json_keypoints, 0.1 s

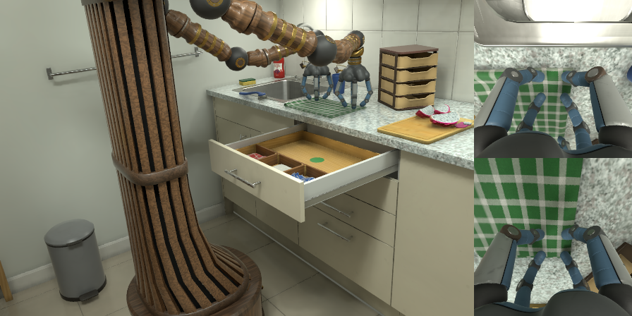R 851 -121 934, 0 0 -100, 71 -70 0, 54, tips 0 -37 179, 37 0 179, 0 37 179, -37 0 179. L 851 124 934, 0 0 -100, 70 71 0, 54, tips 0 37 179, 36 0 179, 0 -37 179, -37 0 179. Base. Camera -561 -1427 1413, 47 81 -35, 84 -53 -8
{"right": {"points": [851.7, -120.9, 1053.8, 825.0, -94.7, 933.9, 877.5, -146.7, 933.7], "thumb": [0.0, -36.8, 179.0], "index": [36.6, -0.1, 179.1], "middle": [0.1, 36.7, 178.8], "ring": [-36.8, -0.1, 179.2]}, "left": {"points": [850.8, 124.2, 1054.1, 877.0, 150.7, 934.1, 824.9, 98.2, 934.0], "thumb": [0.0, 36.9, 178.8], "index": [36.3, -0.2, 178.7], "middle": [0.4, -36.6, 178.6], "ring": [-36.6, -0.1, 178.7]}, "base": [0.0, 0.0, 0.000]}

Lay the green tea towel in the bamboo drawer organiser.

{"right": {"points": [851.2, -121.2, 1048.8, 824.5, -95.0, 928.9, 877.0, -147.0, 928.6], "index": [36.5, 0.0, 179.2], "middle": [0.1, 36.6, 178.8], "ring": [-36.6, -0.2, 179.2]}, "left": {"points": [851.2, 123.9, 1052.1, 877.5, 150.4, 932.1, 825.1, 97.7, 932.0], "thumb": [0.0, 37.1, 178.9], "index": [37.3, 0.6, 178.8], "middle": [0.4, -36.5, 178.7], "ring": [-36.5, -0.1, 178.7]}}
